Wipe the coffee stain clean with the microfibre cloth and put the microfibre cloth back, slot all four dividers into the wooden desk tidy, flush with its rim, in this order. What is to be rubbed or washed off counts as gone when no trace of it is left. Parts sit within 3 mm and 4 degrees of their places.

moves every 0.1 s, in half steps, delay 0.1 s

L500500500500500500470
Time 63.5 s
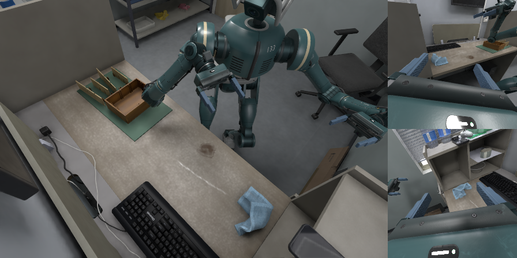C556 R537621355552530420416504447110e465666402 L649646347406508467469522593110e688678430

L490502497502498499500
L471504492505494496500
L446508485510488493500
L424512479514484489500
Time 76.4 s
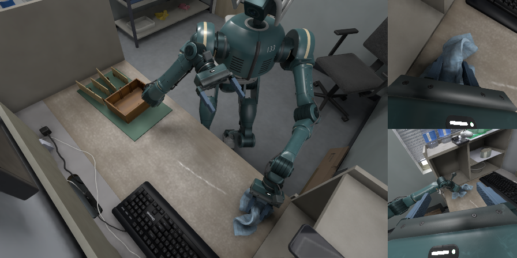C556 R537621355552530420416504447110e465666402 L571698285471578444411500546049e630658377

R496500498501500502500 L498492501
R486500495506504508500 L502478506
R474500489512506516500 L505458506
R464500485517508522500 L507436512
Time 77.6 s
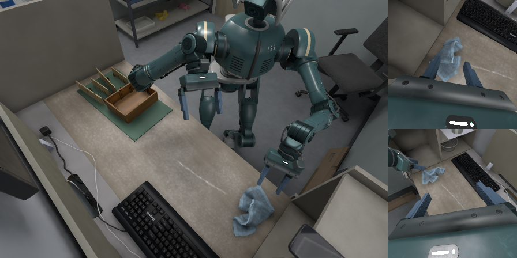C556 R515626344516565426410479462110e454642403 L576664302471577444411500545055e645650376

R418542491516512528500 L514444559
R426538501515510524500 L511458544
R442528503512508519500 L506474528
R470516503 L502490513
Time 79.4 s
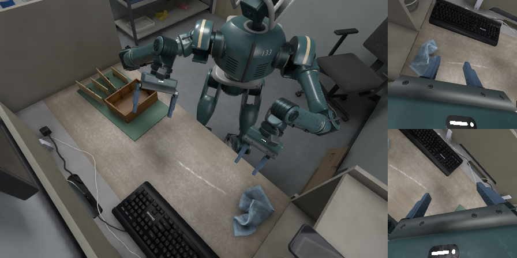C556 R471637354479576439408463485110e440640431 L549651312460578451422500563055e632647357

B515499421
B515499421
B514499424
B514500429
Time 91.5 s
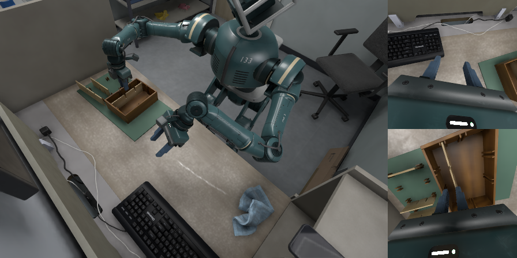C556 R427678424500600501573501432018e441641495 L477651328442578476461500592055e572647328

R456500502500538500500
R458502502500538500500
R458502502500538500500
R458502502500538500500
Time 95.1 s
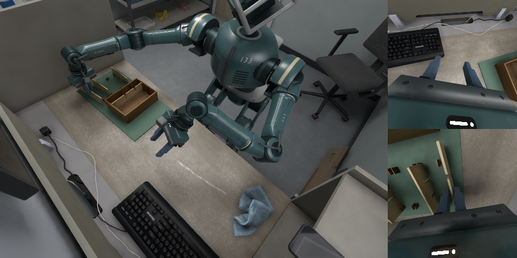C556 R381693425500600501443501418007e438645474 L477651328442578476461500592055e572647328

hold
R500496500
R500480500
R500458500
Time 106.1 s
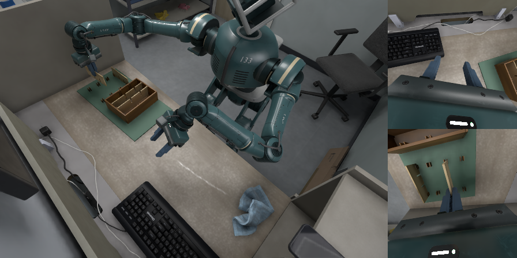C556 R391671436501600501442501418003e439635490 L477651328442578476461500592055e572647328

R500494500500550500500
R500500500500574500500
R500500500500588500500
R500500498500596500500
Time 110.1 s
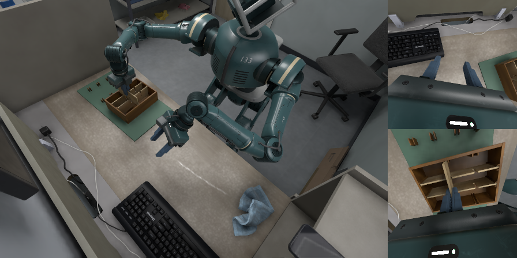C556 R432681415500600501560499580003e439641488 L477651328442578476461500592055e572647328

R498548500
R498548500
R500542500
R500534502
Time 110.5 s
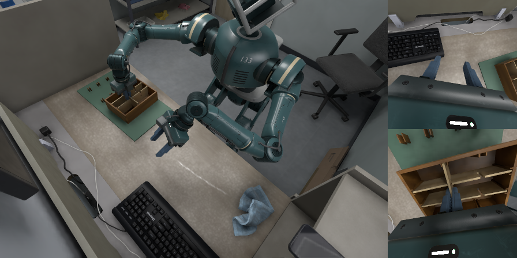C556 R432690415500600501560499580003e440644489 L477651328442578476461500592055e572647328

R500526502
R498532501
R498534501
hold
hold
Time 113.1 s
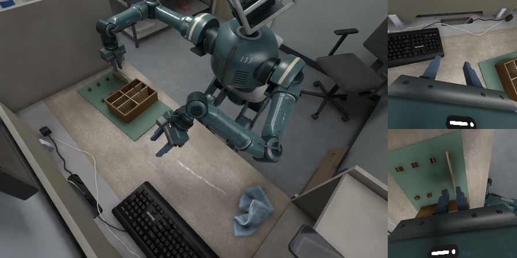C556 R412679457500600501563500578018e454629520 L477651328442578476461500592055e572647328

hold
hold
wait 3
R500500498
hold
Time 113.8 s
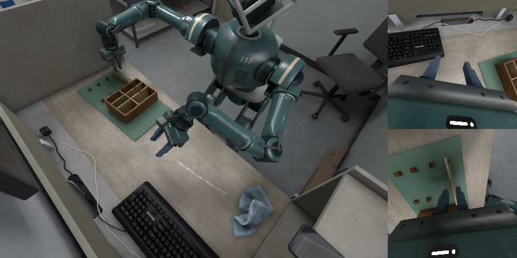C556 R412681459500600501563499578018e454629521 L477651328442578476461500592055e572647328

hold
hold
R500514500
R500530500500500498500
R500542500
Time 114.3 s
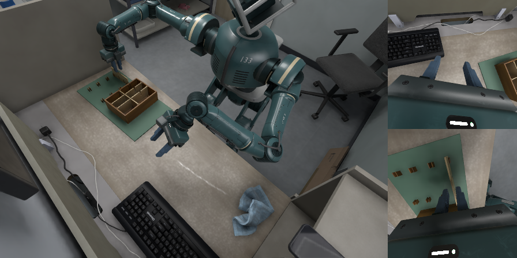C556 R412683459500600501563499578018e454629521 L477651328442578476461500592055e572647328

R500544500
R502540500
R500532500
R500518500
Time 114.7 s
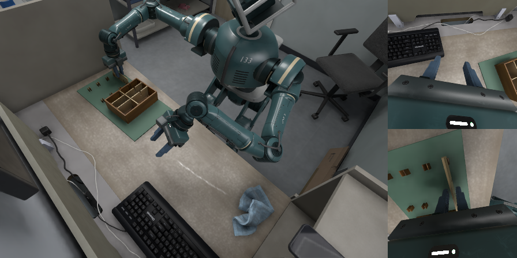C556 R412692459501600501563499578018e454629520 L477651328442578476461500592055e572647328

R500506500
hold
R500500500500500498482
hold
hold
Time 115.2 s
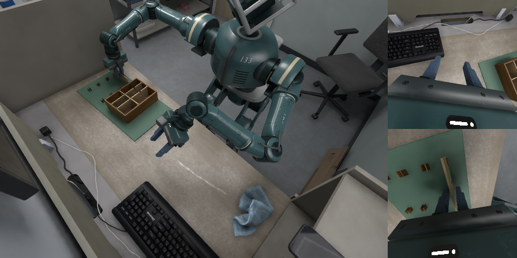C556 R412693459501600501563498578016e453630520 L477651328442578476461500592055e572647328

hold
R500496500
R500484500
R500466500
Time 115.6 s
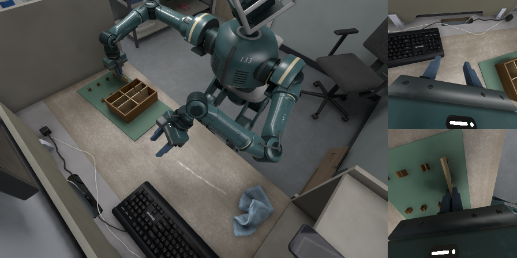C556 R412693459502600501563498578003e453630520 L477651328442578476461500592055e572647328

R500444500
R500426500
R500420500
R500426500
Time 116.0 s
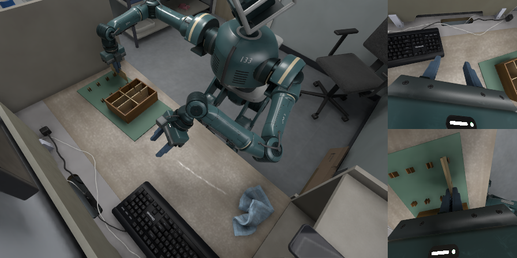C556 R412682459501600501563498578003e454629520 L477651328442578476461500592055e572647328

R500442500498500500500
R500460500498496500500
R500480500500476500500
R500494498500450500500
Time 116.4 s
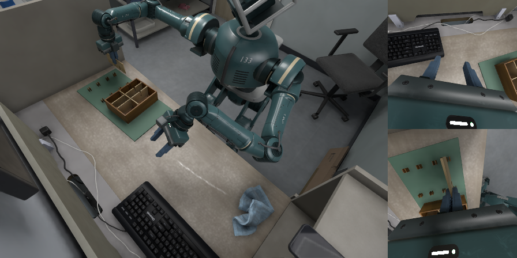C556 R412669459501600500561499579003e453629519 L477651328442578476461500592055e572647328

R500500500500426500500
R500502500500412500500
R500502500500406500500
R500500500500404500500
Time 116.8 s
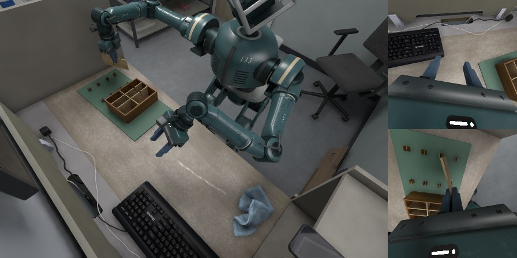C556 R412669458501600501519499598003e453629519 L477651328442578476461500592055e572647328

R500500500500404502500
R500500500498404501500
R500500500498404500500
R500500500500404500500
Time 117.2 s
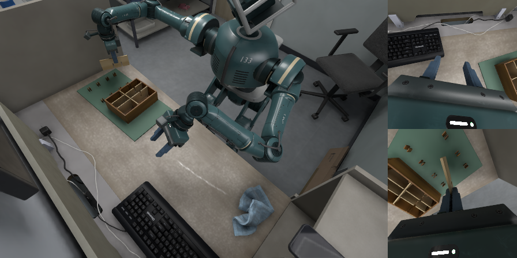C556 R412669458501600501451500587003e453629519 L477651328442578476461500592055e572647328

R500500500500402500500
R500500500500404500500
R500500500500418500500
R503500497500432500500
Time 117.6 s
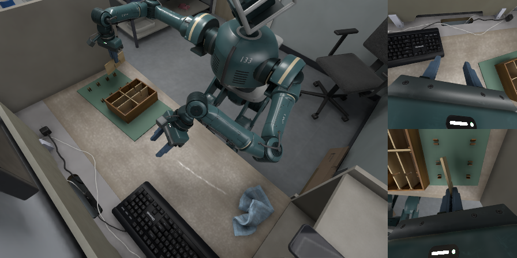C556 R412669458501600501407501536003e453629519 L477651328442578476461500592055e572647328

R516500483500446500500
R530502468500458500500
R538502462500464500500
R538502460498464500500
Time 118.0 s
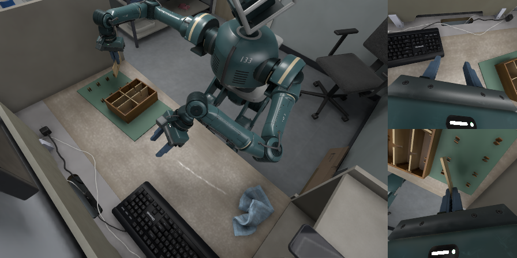C556 R415669455501600501400501495003e452630518 L477651328442578476461500592055e572647328

R538502460498464500500
R538504460498464500500
R538504460500464500500e486504480 Le498500500
R538502460500464500500
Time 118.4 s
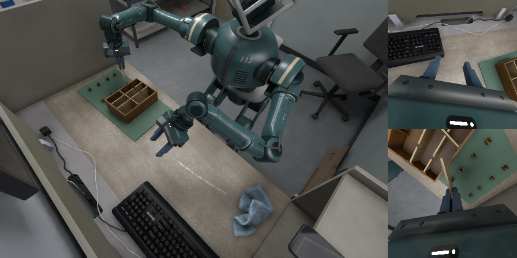C556 R423670447501600501405501469003e450632515 L477651328442578476461500592055e572647328

R536500459498464500500
R538504462500464498500
R538504462500464498500
R538504460500464500500
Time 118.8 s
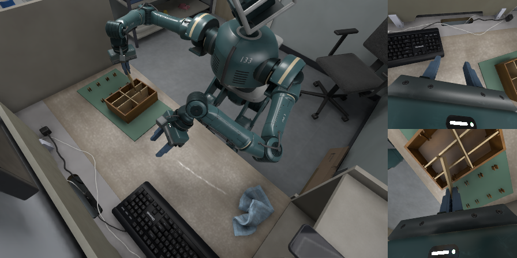C556 R431670439501600501417501445003e447633509 L477651328442578476461500592055e572647328

R539504458498464500500
R538506460498466500500
R527516472500474500500
R516524483500484500500
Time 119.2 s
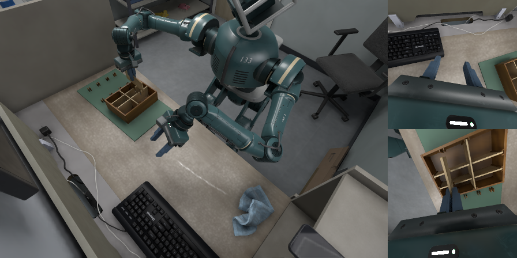C556 R439671430501600500434501425003e443636502 L477651328442578476461500592055e572647328

R508518492
hold
hold
hold
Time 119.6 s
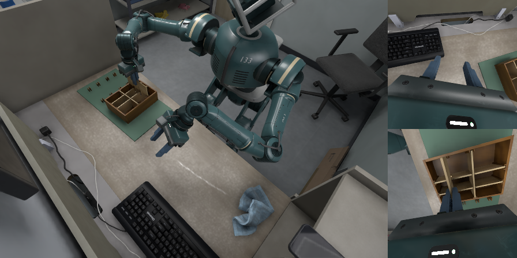C556 R441674428501600500439501421003e443637501 L477651328442578476461500592055e572647328

hold
R498500501
hold
hold
R500500502
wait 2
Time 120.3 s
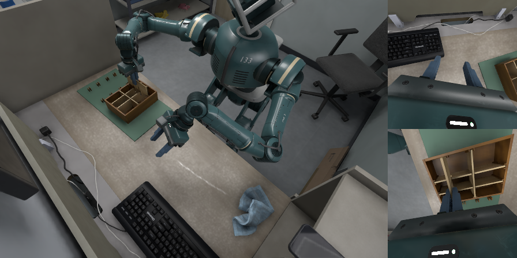C556 R441674428501600500439501421003e443637501 L477651328442578476461500592055e572647328

R500506500501500502500
R500514500
R500518500
R500518500
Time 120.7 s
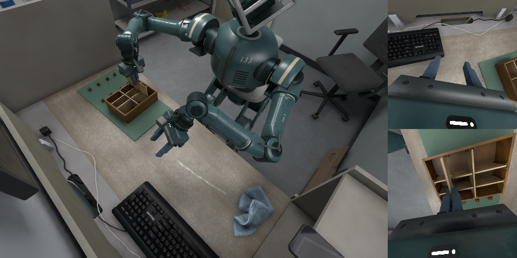C556 R441676428500600501439501421003e443638501 L477651328442578476461500592055e572647328

R500522500
R500530500
R500540502
R498546501
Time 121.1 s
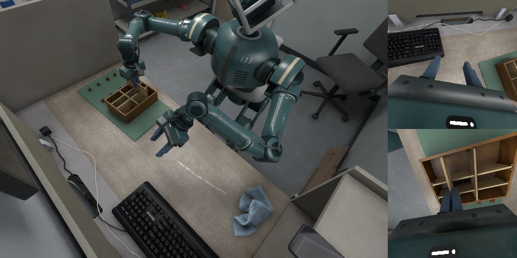C556 R441680428500600501439501421003e443638502 L477651328442578476461500592055e572647328

R498548501
R498548500500500500500
R500542500
R500534500
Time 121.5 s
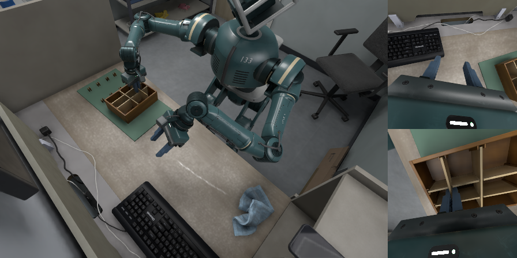C556 R441689428500600501439501421003e444640503 L477651328442578476461500592055e572647328

R500528500
R500534500
R500536502
hold
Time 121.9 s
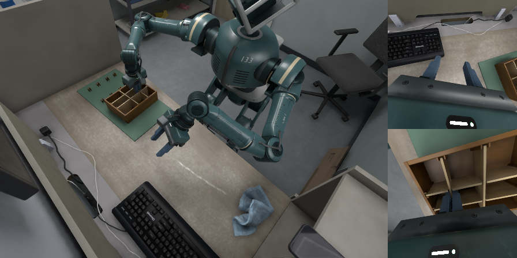C556 R441692428500600500439500421003e444640503 L478651328442577476461500592055e572647328

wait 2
R500520500
R500508500502500499515
R500504500
hold
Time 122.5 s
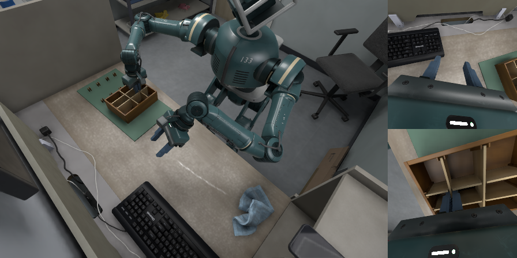C556 R441692428500600501439501421006e444641503 L477651328442578476461500592055e572647328

hold
R500496500
R500484500
R500464500
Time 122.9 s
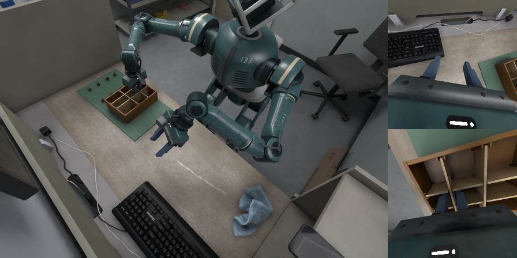C556 R441692428500600501439501421018e444641503 L477651328442578476461500592055e572647328

R500442500498500501500
R504428501497500503500
R511424507493500513500
R516430510489500520500
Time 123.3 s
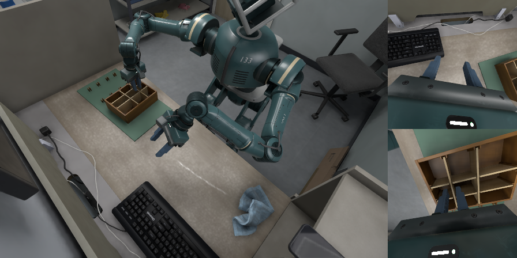C556 R441681428499600500439499421018e444638503 L477651328442578476461500592055e572647328

R520442513486500525500
R522454511483500527500
R522460511483500529500
R520464513485500529500
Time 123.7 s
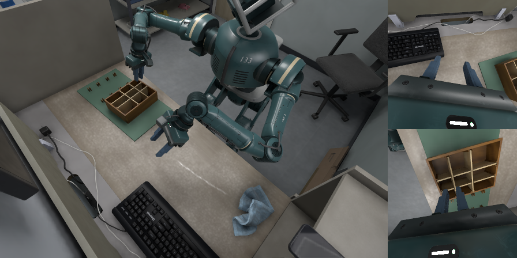C556 R445668431482598490441481422018e446634508 L477651328442578476461500592055e572647328

R516468510486500523500
R513474507490500516500
R507486504494500509500
hold
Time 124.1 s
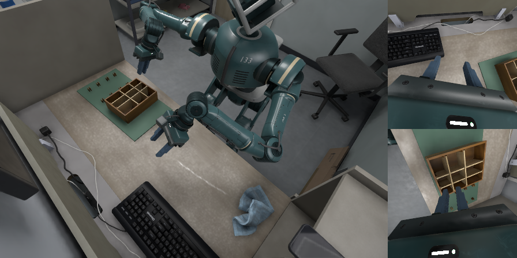C556 R449662433465592480446463424018e449631514 L477651328442578476461500592055e572647328

hold
hold
hold
hold
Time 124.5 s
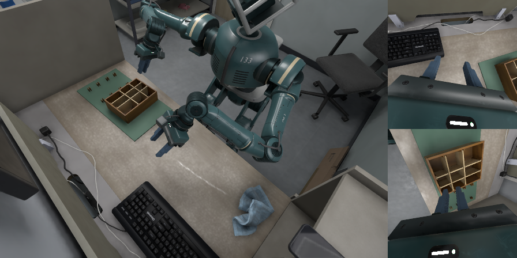C556 R449661433464591479446461425018e449631514 L477651328442578476461500592055e572647328

hold
hold
hold
hold
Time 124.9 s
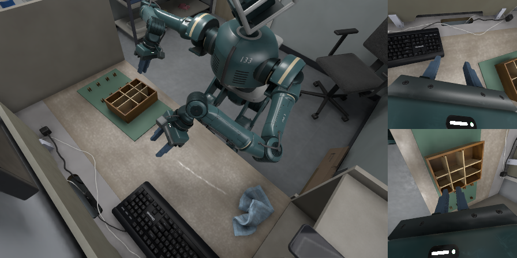C556 R449661433464591479446462425018e449631514 L477651328442578476461500592055e572647328

hold
hold
hold
hold
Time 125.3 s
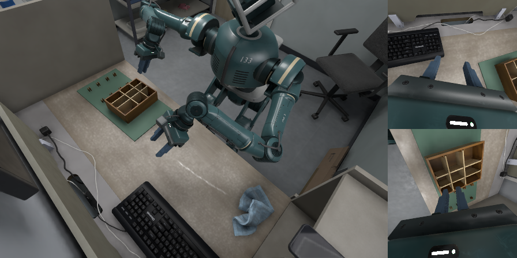C556 R449661433464591479446462425018e449631514 L477651328442578476461500592055e572647328

done
